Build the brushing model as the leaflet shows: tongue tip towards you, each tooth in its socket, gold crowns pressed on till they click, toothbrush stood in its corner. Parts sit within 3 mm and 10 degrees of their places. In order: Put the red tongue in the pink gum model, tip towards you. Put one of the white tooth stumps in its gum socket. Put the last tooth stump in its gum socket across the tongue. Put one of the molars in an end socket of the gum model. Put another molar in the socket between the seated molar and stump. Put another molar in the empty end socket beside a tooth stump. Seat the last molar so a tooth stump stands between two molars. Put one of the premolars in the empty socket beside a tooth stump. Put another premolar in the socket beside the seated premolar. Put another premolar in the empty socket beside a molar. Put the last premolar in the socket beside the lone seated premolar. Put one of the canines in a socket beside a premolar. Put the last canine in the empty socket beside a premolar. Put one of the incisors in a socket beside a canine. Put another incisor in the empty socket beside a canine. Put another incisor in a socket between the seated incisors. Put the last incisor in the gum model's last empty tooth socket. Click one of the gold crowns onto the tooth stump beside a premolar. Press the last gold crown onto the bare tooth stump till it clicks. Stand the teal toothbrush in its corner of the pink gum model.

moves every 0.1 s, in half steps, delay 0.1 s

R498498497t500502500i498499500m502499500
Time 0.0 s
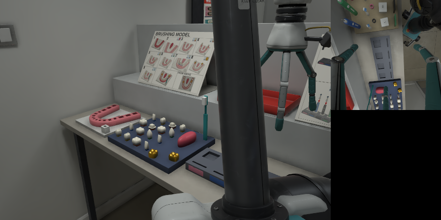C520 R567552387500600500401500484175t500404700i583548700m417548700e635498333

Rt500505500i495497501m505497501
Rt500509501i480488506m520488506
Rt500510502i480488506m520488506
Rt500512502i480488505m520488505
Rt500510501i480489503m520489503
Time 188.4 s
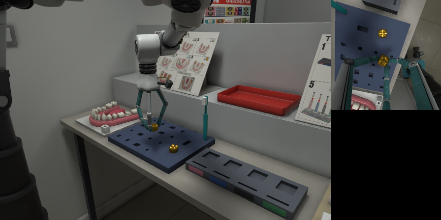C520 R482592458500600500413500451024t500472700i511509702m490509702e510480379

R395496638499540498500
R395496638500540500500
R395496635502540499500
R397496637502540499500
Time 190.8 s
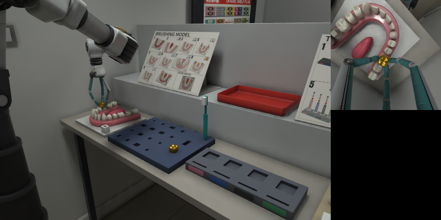C520 R412600551500600500415500552024t500472700i511509702m490509702e459521474

R497500500
R498504501
R501508502
R500510500
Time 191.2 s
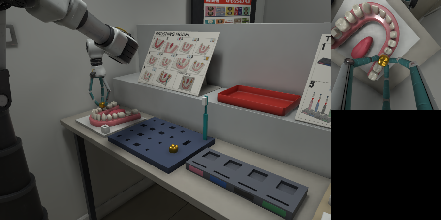C520 R413600551500600501415500552024t500472700i511509702m490509702e459522474

R498512501
R497512500
R497512500
R499510498
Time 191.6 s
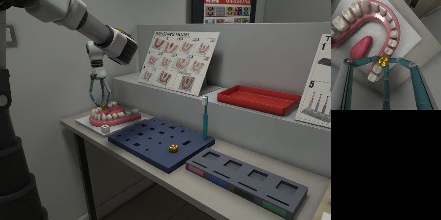C520 R413603552500600501415500552024t500472700i511509702m490509702e458522474

R499510498
R497508500
R496506498
R496506498
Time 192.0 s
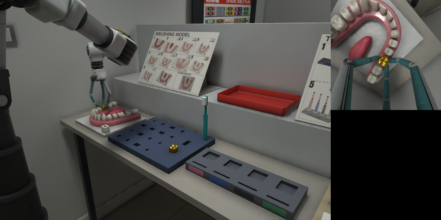C520 R413604552500600501415500552024t500472700i511509702m490509702e457523474

R497508500
R497510500
R497512500
hold
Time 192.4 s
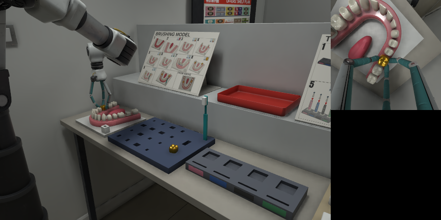C520 R413605552500600501415500552023t500472700i511508702m491508701e457523474

hold
R498504497
R498500497
R499498498
hold
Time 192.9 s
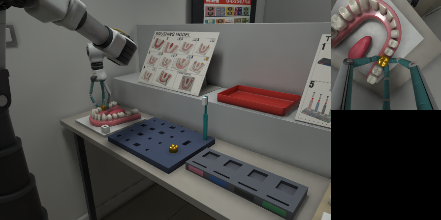C520 R413605552500600501415500552023t500472700i510509702m491508701e457523474

hold
Rt500491500i506504500m494503500
R496500498m495503499
Rt500491500i506503499
Rt500491500m495502499
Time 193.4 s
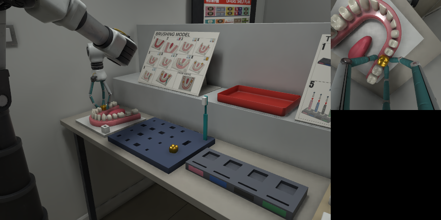C520 R413605552500600500415500552035t500464700i515512702m487511701e457523474

Rt500495500i501499499m497500500
Rt500498500i500498499
Rm499499500
Ri500499499
Rm500499499
hold
Ri501500500
hold
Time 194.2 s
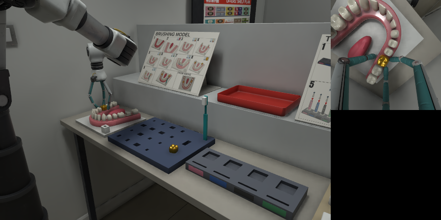C520 R413605552500600501415500552041t500459700i517510700m483510699e457523474

R499498498
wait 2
R497484500
R499466498
R504444492
R516432478
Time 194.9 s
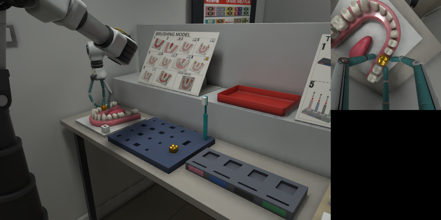C520 R413602552500600501415500552041t500459700i517510700m483510699e458523474

R540438449
R564456419497498500500
R586476393
R599490378
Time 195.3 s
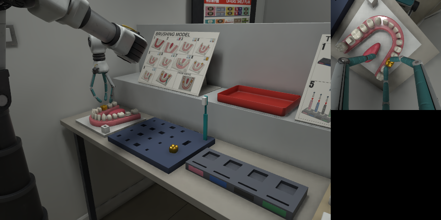C520 R420593543500600501415500552041t500459700i517510700m483510699e467520469

R603496373
R606498371
R605496372
R605496372
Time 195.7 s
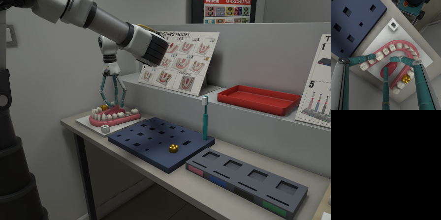C520 R438593522500600501414500552041t500459700i517510700m483510699e486520450

R604498370498498501500
R604498370
R604496370
R605496372499498498500
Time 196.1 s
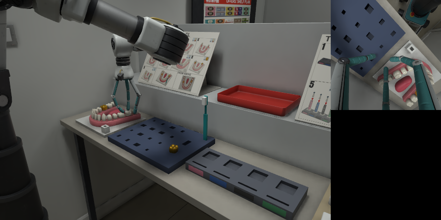C520 R456593501500600501414499551041t500459700i517510700m483510699e500515427

R605496372
R605498372
R604496370
R605496372
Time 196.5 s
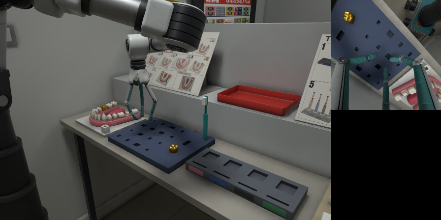C520 R475593480500600500414500551041t500459700i517510700m483510699e508503403

R603496376500498500500
R597498382
R587504395
R573516410
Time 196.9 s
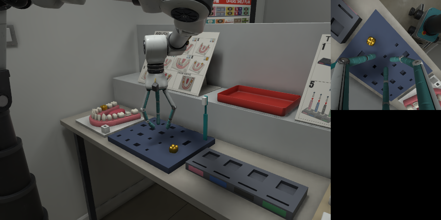C520 R492593459500600501413500550041t500459700i517510700m483510699e510485382

R550532436
R531546460497498500500
R513544481
R504536492500498500500
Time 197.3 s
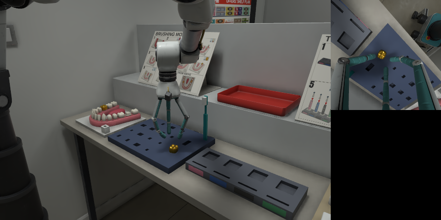C520 R501599449500600500413500549041t500459700i517510700m483510699e509476376

R499522496
hold
hold
hold
